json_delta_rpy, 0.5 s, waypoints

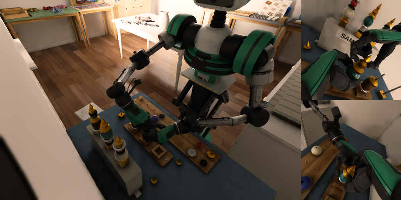R 495 15 133, -26 3 -96, -5 100 4, 17, tips 17 24 106, 17 69 107, 6 43 74, -10 40 66, -22 39 59. L 496 19 95, 31 -89 -33, -94 -33 1, 38, tips 15 -16 124, 23 -70 126, 6 -69 125, -10 -43 56, -22 -42 51. Base. Camera 797 381 702, -50 -56 -66, -75 66 1

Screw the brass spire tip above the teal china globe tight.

{"right": {"position": {"x": -0.8, "y": -0.6, "z": 0.2}, "rotation": {"roll": 0.0, "pitch": -0.1, "yaw": 4.5}, "grip": 0.10, "thumb": {"thumb_x": 0.0, "thumb_y": 3.2, "thumb_z": 0.2}, "index": {"index_x": 0.2, "index_y": -7.6, "index_z": 0.1}, "middle": {"middle_x": 0.0, "middle_y": 0.0, "middle_z": -0.4}, "ring": {"ring_x": 0.0, "ring_y": 0.1, "ring_z": -0.4}, "little": {"little_x": 0.2, "little_y": 0.0, "little_z": 0.1}}, "left": {"position": {"x": -0.5, "y": -0.3, "z": 0.6}, "grip": 0.24, "thumb": {"thumb_x": 3.5, "thumb_y": -32.0, "thumb_z": -8.2}, "index": {"index_x": -2.2, "index_y": 17.9, "index_z": -5.1}, "middle": {"middle_x": -0.2, "middle_y": 13.9, "middle_z": -5.4}, "ring": {"ring_x": -0.1, "ring_y": -0.2, "ring_z": -0.1}, "little": {"little_x": 0.7, "little_y": 0.8, "little_z": 0.7}}, "base": {"forward": 0.1, "left": 0.1, "turn_left": 0.0}}
